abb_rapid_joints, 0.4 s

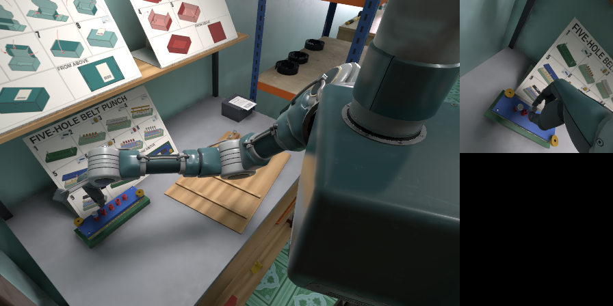R joints 35 16 -38 84 2 -81 55, 633 -100 111, 0 0 -100, 93 -36 0, 4, tips 15 32 124, 16 58 125, 7 45 63, -10 43 56, -22 42 51. Torso joints 814. Base. Camera 141 265 736, 20 -73 -66, -96 -29 3
MoveAbsJ [35.1,16.0,-38.2,83.5,2.5,-81.3,54.9], vmax, fine, tool0;
g_MoveTo 4.1;
Set_thumb [15.4,32.3,124.0];
Set_index [15.8,57.8,125.3];
Set_middle [6.7,45.0,63.0];
Set_ring [-9.6,42.9,55.9];
Set_little [-21.9,42.1,51.1];
Set_torso [813.9];
Set_base [0.0,0.0,0.0];

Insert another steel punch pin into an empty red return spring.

MoveAbsJ [33.9,15.6,-38.6,81.2,1.4,-78.3,55.6], vmax, fine, tool0;
g_MoveTo 0.0;
Set_thumb [16.9,45.4,120.0];
Set_index [17.8,44.9,120.4];
Set_middle [6.6,45.1,62.9];
Set_ring [-9.7,43.1,55.7];
Set_little [-21.6,42.1,51.2];
Set_base [-0.1,0.0,0.0];
